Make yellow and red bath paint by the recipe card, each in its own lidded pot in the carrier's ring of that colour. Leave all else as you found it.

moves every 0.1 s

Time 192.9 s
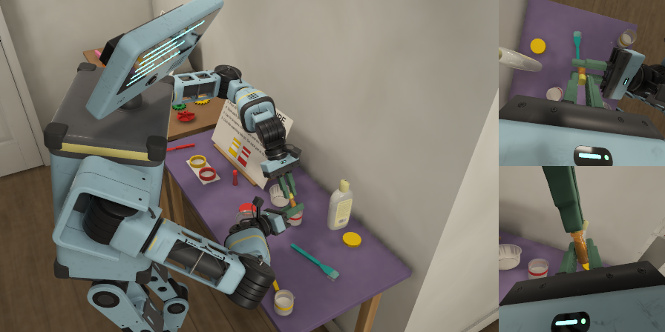C537 R544733504582495557547450428019e503700405 L536724504532587462415508449015e484671594

L500500499500501499500
L500500499499501499504
hold
hold
R500500501500499501521 L500500500500500500500
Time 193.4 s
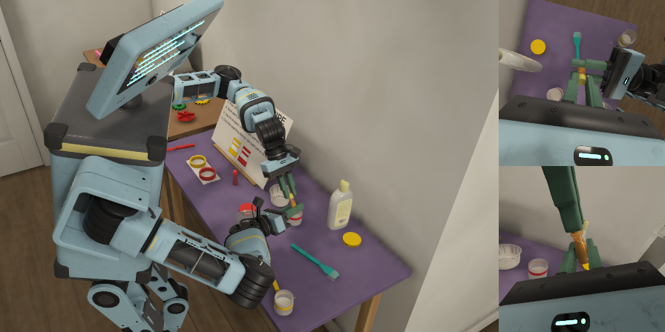C537 R544733504582495557548450428020e503699405 L536724504532587461415509449015e484671594

hold
R500500500500500500500
hold
hold
hold
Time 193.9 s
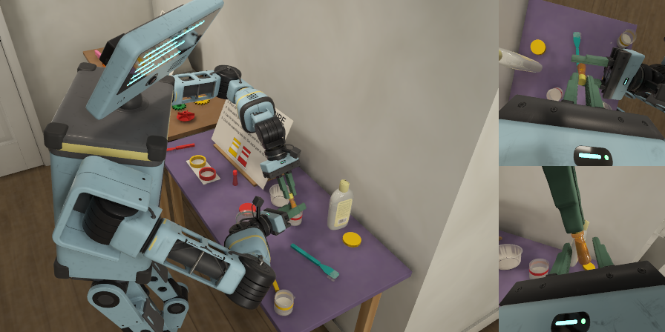C537 R544733504582496557548450428040e503699405 L536724504532586461415509449015e484671594

R490501492500500500510 L500503501497488506500
R478501483 L500506502494475512500
R472500477500500501500 L500508502493470514500
R474497474501501501500e495499477 L501507502493469514500
R485488470501502504500 L501507502493468514500
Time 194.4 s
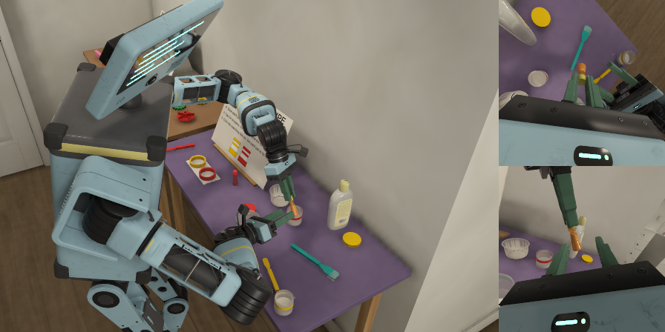C537 R532732493582497557549451427050e501700396 L536727505529589466449484415015e484675592

R498479466501504507500 L501507502493468514500
R510472464502505508500 L500508502494468513500
R516470464503506509500 L500508502495467512500
R519468465503506510500e500468467 L501507503495467511500
R519468465502506510500 L501508503494466511500
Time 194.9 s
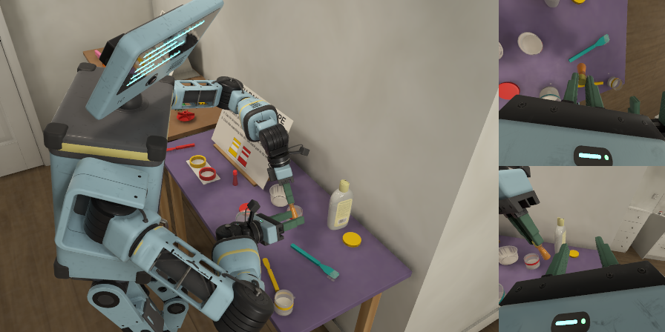C537 R538718475587508549548462421050e500687376 L537731506527592472506469405015e485679590

R519467465502506510500 L500508503494466511500
R518468464502506510500 L500507502495467511500
R518468464502506510500 L500507502495467511500
R518468464502506510500 L500507503495467511500
R518468464502506510500e483464473 L500507503495466511500e501506495
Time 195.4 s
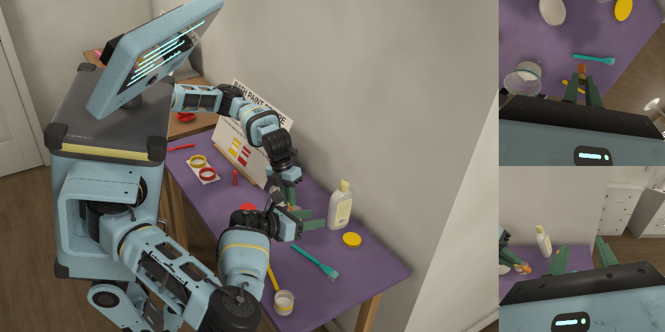C537 R549698453588525539545475414050e494669359 L537735508522595479572469438015e485685586

R518468465503506510500e481465476 L501507502495466510500e501506494
R518468465503506510500 L501507502496466509500e500508494
R517468464502506510500 L500508502496466509500e500509494
R517468464502506510500 L500508502496466508500
R517468464502506510500 L500507503497465508500
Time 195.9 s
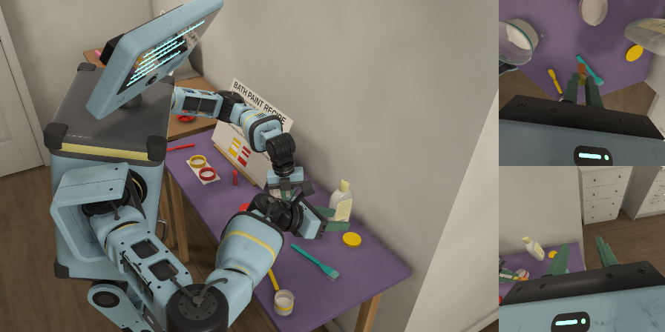C537 R557682436587538532540486409050e483652347 L537739509518597483598480492015e485689583

R517468464502506510500 L500507503497465507500
R517468464502506511500 L501507502498465507500
R516469465502506511500 L501507502498465507500
R515470466502506510500 L501507502498465506500
R512475472502505508500 L500508503499465506500
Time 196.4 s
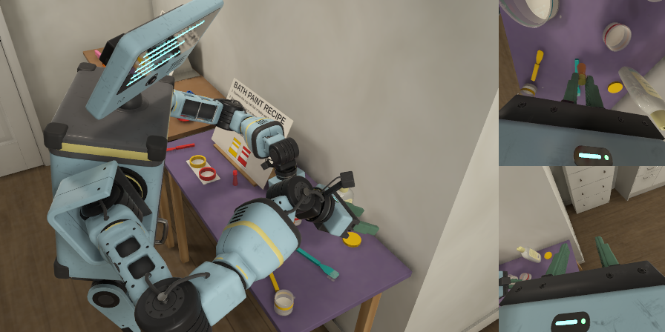C537 R567663415581554524530498405050e475643343 L537744510514599490579495561015e485695579

R509481479501503506500 L500507503499465507500
R505490489501502503500 L500507502499466506500e500506493
R502497497500501501500 L500507502499465506500
L499507502499465506500
L499507502499465505500
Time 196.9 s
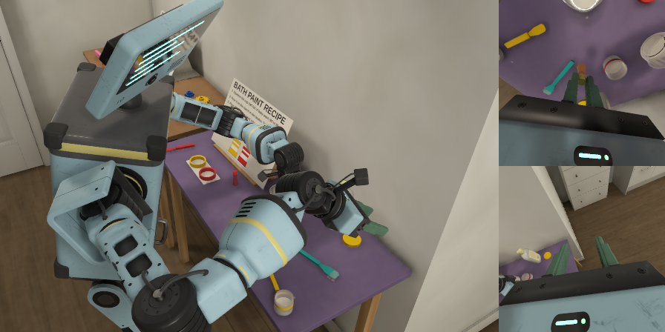C537 R569659411579557523528500404050e475641343 L537748512506600494524504597015e485699574

L500507503500465504500
L501507502501465504500
L501507502502465504500
L500508502502466503500
L500513501502472502500
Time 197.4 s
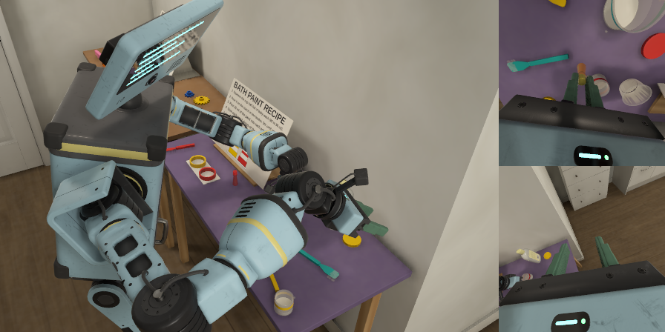C537 R569659411579557523528500404050e475641343 L537752513501600499459501591015e483705569

L500520501501479502500e497508494
L500525501501489501500e496507496
L500527501e495508497
L500521500e496506498
L500514500
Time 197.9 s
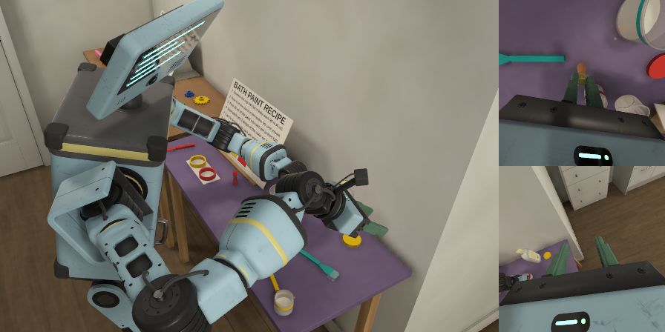C537 R569659411579557523528500404050e475641343 L537764513500600500447499585015e481709566

hold
hold
L500502500
hold
L499502500499499500518
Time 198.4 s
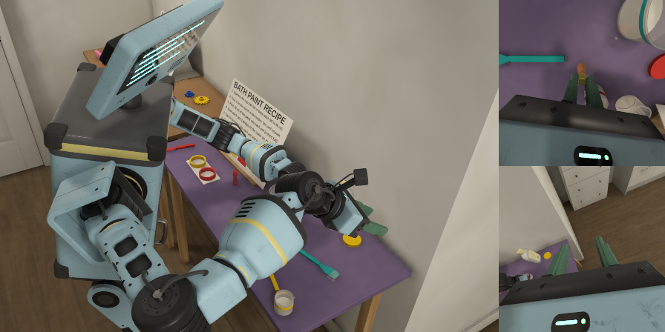C537 R569659411579557523528500404050e475641343 L537765513500600500447500585015e481709566

hold
hold
hold
hold
hold
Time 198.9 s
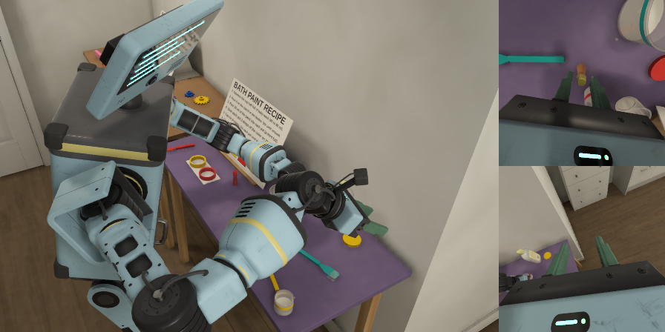C537 R569659411579557523528500404050e475641343 L537765513500600500446500584033e481709566

L500486500500500500518
L500471500
L501466500
L500471500
L500483500
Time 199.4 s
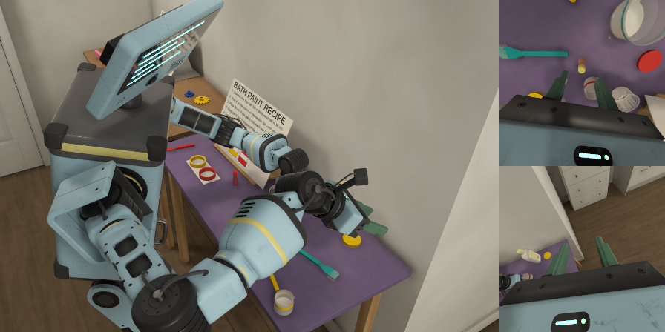C537 R569659411579557523528500404050e475641343 L537751513500600499446501584051e483706568

hold
L500500500
hold
B500500501
B499503508
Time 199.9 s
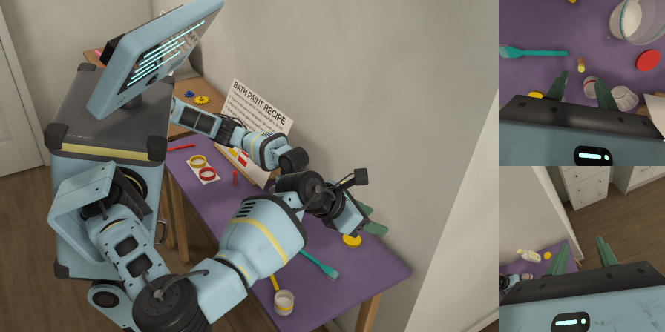C537 R569659412579557523529500404050e475641343 L537751514500600500446500584051e483706568

B497510521
B495518536
B493524549
B492528559
B490531565
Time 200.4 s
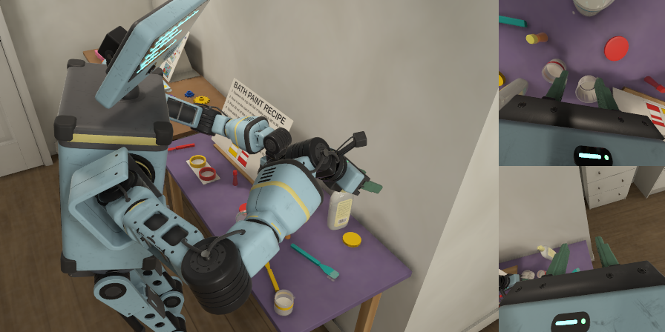C537 R573659449573557537545500411050e490641362 L524751544500600500432500573051e465706586

B490532567
B490531566
B491528561
B492524551
B494519539
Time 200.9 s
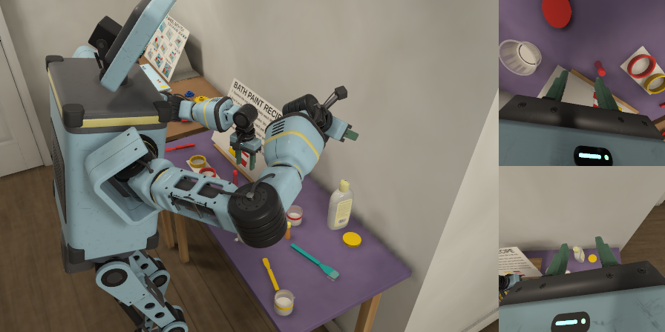C537 R568659499563557552564499423050e507641397 L499751580500600499417501556051e430706608

B497512526
B499505511
hold
hold
hold
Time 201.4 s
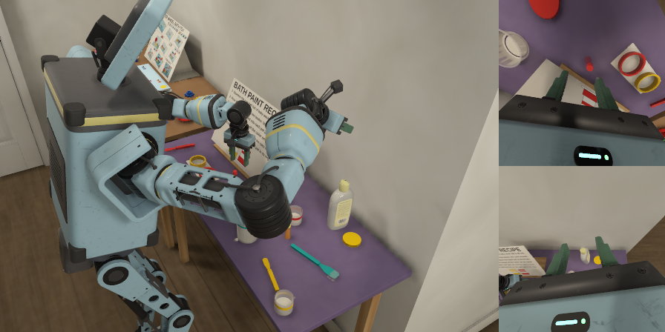C537 R567659505562557554566500425050e510641404 L495751584500600500416500554051e423706612

hold
hold
hold
hold
L492501498500498500500
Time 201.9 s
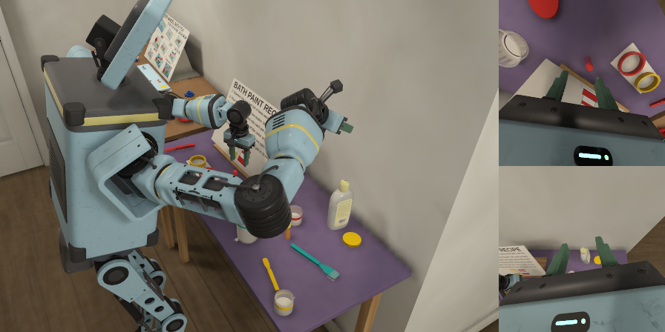C537 R567659505562557554566500425050e510641404 L495751584500600500416500554051e423706612

L485502498500497500500
L488501499
hold
hold
hold
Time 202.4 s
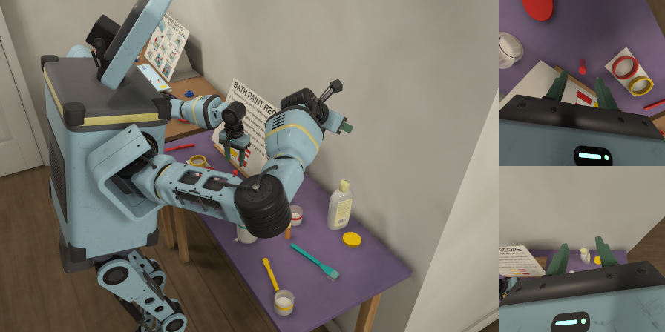C537 R567659505562557554566500425050e510641404 L491751584500600500414500551051e420707613

hold
hold
hold
L500512502
L500524505
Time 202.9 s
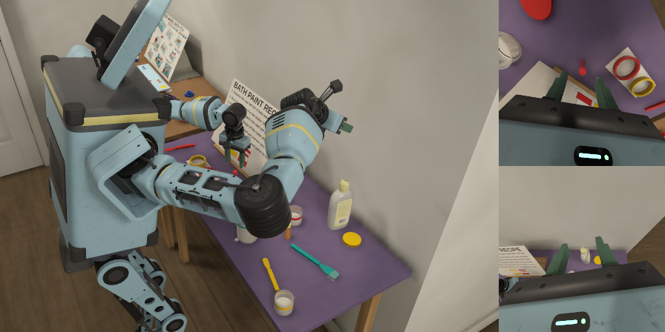C537 R567659505562557554566500425050e510641404 L491755584500600500414500551051e419708613

L500527504
L500522501
L500516500
L500511500
L500506500
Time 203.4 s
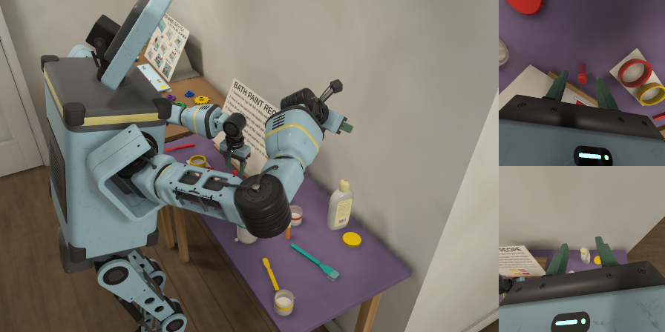C537 R567659505562557554566500425050e510641404 L491764585500600500414500551051e418711611

hold
hold
L499500500501500500460
L499500500501500500460
L500500500500500500460
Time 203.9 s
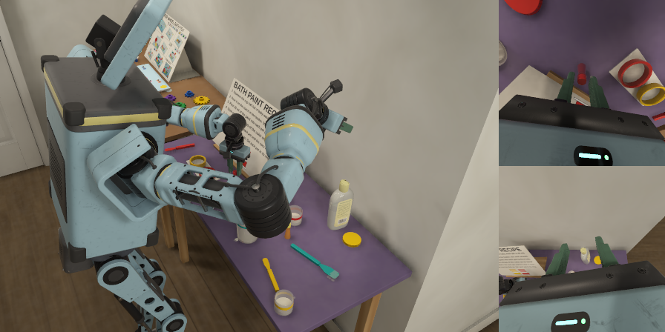C537 R567659505562557554566500425050e510641404 L491765585500600501414500551028e418711610

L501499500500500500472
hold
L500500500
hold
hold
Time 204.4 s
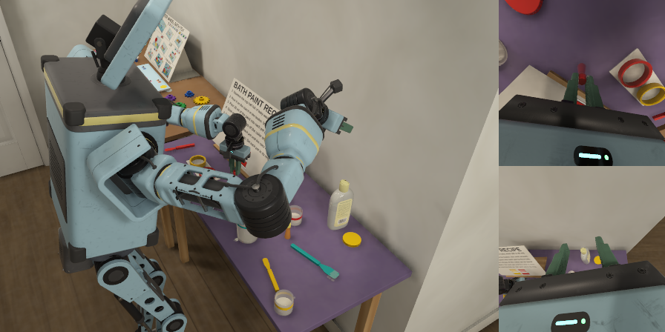C537 R567659505562557554566500425050e510641404 L491765585500600501414500552014e418711610

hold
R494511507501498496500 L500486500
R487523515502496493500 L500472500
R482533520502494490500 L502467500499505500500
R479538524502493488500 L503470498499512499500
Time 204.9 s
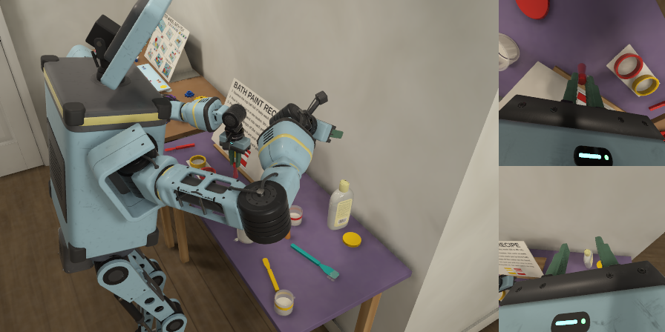C537 R561670512564548559570493429050e511645404 L491753585501600500417501556016e419708612

R476541526503493487500 L507478496500522497500e507486508
R475541526503492487500 L510487494500531496500e507486507
R476540526503492487500 L510492494499535496500
R476539526503492487500 L510493494500536496500
R476539526503492487500 L510493494501535495500
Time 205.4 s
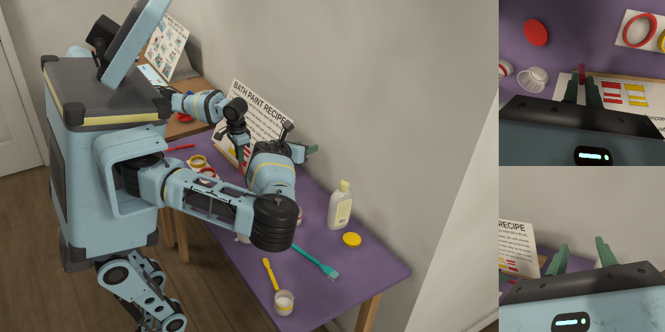C537 R547692526564529571577479439050e516660411 L496747582508600498465505593014e422702616

R476539525503493487500 L510492494502535495500
R475540525503493487500e505536525 L510492495503535495500
R474540526503492487500e503536526 L511492494503535494500
R475539526503492487500e500537526 L511492494503535494500
R475540525503493487500e497538527 L510492494504535494500
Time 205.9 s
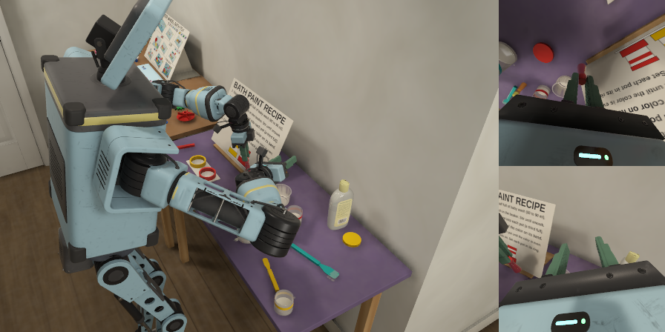C537 R534715540559510580577463448050e518680425 L502742579516599496531499595014e425697617

R474539525503493487500 L510491494504535494500
R474538524503492487500 L510492494505535494500
R478532520502493489500 L510492494505535494500
R484524514502495492500 L510492494505535494500
R491513508 L510492494506534493500e505488503
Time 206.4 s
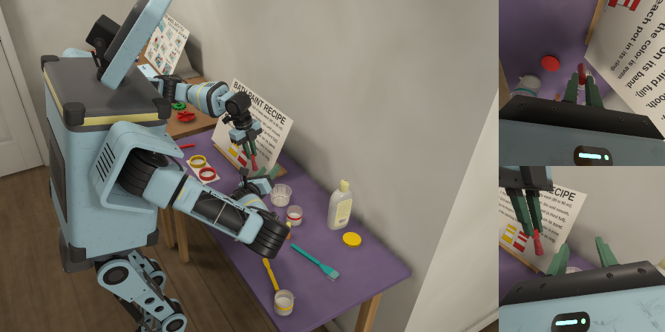C537 R523731551550496586574451454050e514697438 L507738576523597492579486560014e428691619

R497505502500499499500 L510492494507534493500
L510492494508534493500
L511492493508534492500
L511491494508534492500
L510492494509534492500
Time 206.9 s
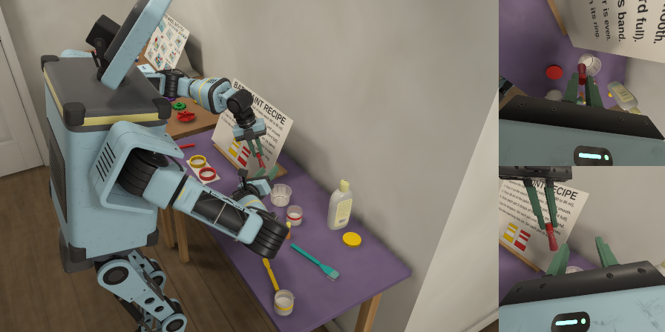C537 R523732551550496587574450455050e513698439 L514733572532594489594467491014e430686619

L510492493509534492500
L510492493509534491500
L510492494509533491500
L510491494509533491500
L510491493510533491500
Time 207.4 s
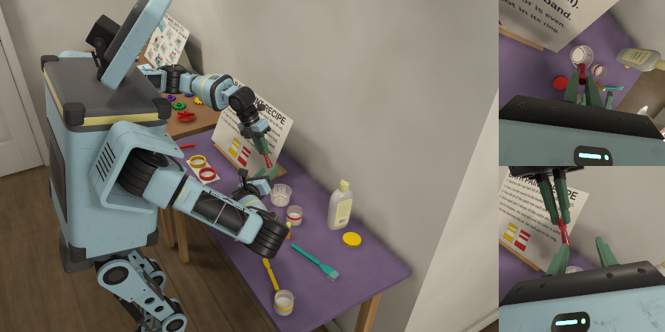C537 R523732551550496587574450455050e513698439 L518729569538591484567461437014e433681619

L510492494511533490500e505488500
L509492494512532490500
L510491494512531490500
L509493494512530490500
L508493495511526490500
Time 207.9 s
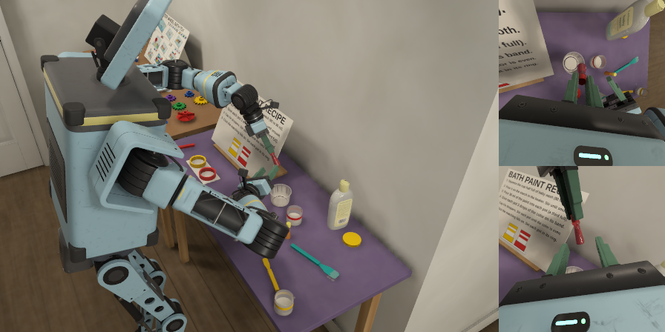C537 R523732551550496587574450455050e513698439 L524724565544587479505475403014e435676619

L505496497506516494500
hold
hold
hold
R506501511
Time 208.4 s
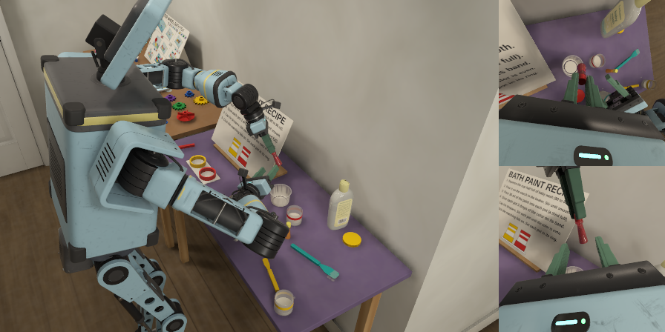C537 R523732551550496587574450455050e513698439 L525724564545586478495478403014e435675619

R513502522
R516501527e503500525
R516500527e503498526
R515500526
R513498523
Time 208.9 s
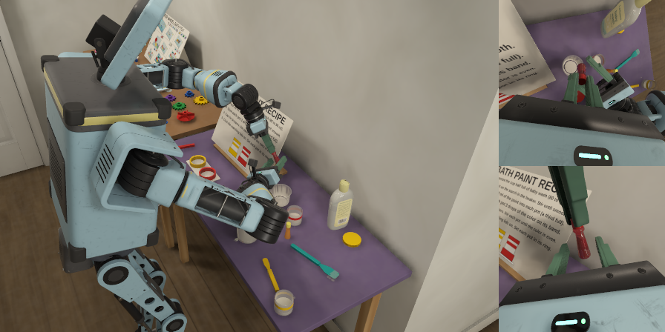C537 R531733566550495587574450455050e514698451 L525723564545586478495478403014e436675619

R507500513
hold
hold
R500500500500500500492
R500500500
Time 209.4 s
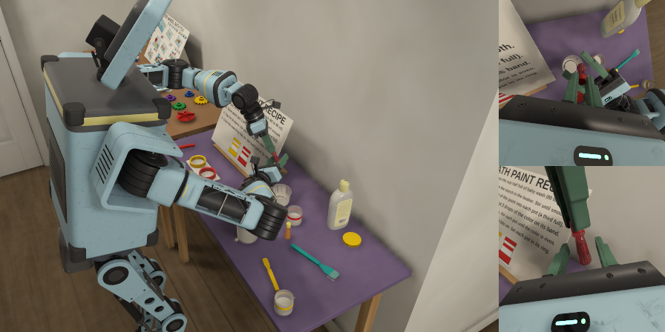C537 R533733568550496587574451455042e514698454 L525724564545586478495478403014e435676619

hold
R500500500500500500492
L500500500501500500500
R500500500500500500492
hold
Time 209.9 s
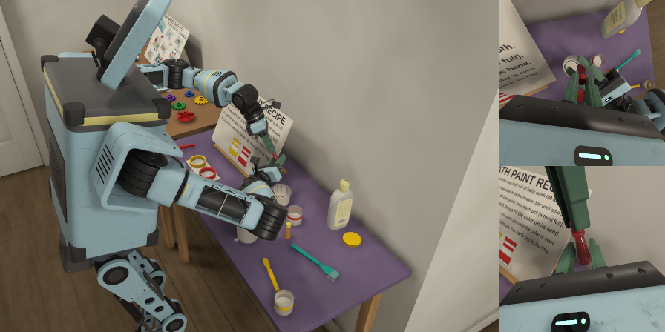C537 R533733568550496587574451455026e514698454 L525724564545587479495479402014e436675619

R500500500500500500492
hold
R499500500500500500492
hold
R499500500500500500492
